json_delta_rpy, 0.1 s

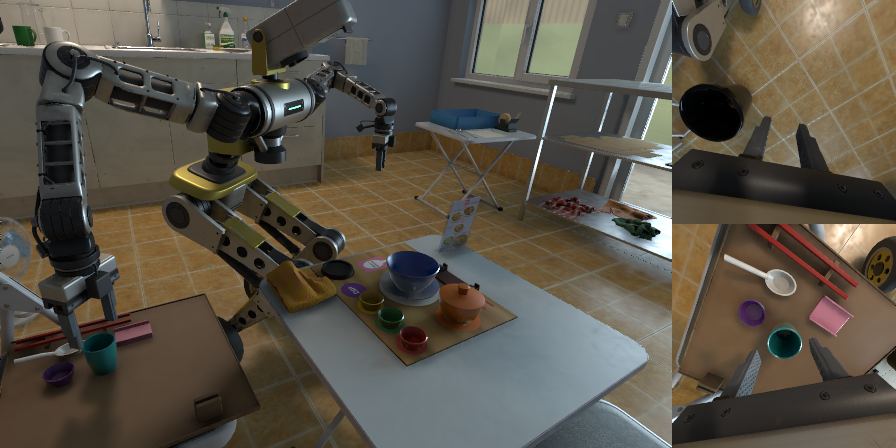R 22 -617 533, 0 0 -100, -11 99 0, 68. L 265 399 597, 0 0 -100, 0 100 0, 36. Base. Camera 605 -1009 1012, -31 86 -41, 93 35 4

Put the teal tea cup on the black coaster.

{"right": {"position": {"x": 0.9, "y": -0.1, "z": -14.2}}}
